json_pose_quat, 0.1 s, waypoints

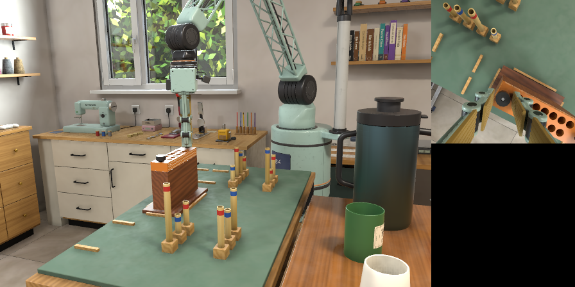R 729 159 206, 0 0 -100, 57 82 0, 38. Base. Camera 1356 1271 453, -54 -81 -20, -83 56 -3
{"arm": {"position": [0.729, 0.159, 0.206], "rotation": [0.001, -0.296, -0.955, 0.001], "gripper": 0.038}, "base": [0.000, 0.000, 0.000]}

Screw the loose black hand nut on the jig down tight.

{"arm": {"position": [0.729, 0.159, 0.207], "rotation": [0.001, -0.298, -0.955, 0.001], "gripper": 0.018}}
